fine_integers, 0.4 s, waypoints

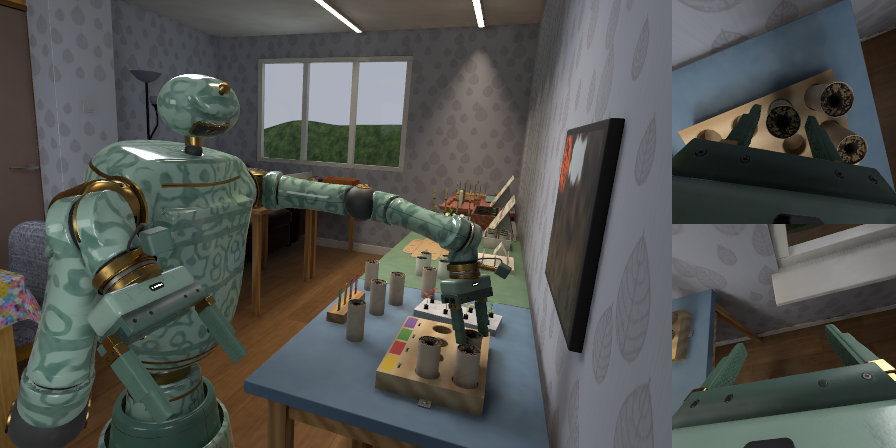R 455 -408 242, 71 1 -70, 0 -100 -1, 110. L 711 134 110, 24 -16 -96, -57 -82 0, 62. Base. Camera 730 -740 502, -36 91 -20, 93 37 5
45510,-40833,24181,-28902,34,-12093,11000,71140,13362,11028,28911,-8961,4277,6210,0,0,0

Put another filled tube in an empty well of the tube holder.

45486,-40820,24205,-28903,33,-12098,11000,69516,18010,18326,29310,-7970,4367,6210,4,-17,-1
